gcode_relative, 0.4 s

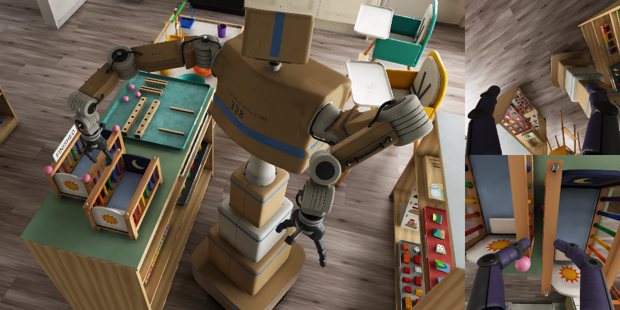R 438 -460 216, 0 1 -100, -47 88 1, 34, tips 0 -26 146, 0 25 147. L 325 373 455, 0 0 -100, 0 -100 0, 126, tips 0 75 146, 0 -74 147. Base. Camera 861 561 1439, -50 -42 -76, -67 74 4

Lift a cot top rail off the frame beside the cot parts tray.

T1 G91 G1 X15.6 Y22.3 Z-41.6 A-0.2 B-0.1 C0.7 S22.4
T1 M100 (thumb) 0.0 6.5 -0.4
T1 M100 (index) 0.0 -7.3 -0.2
T2 G91 G1 X0.6 Y1.5 Z-0.6
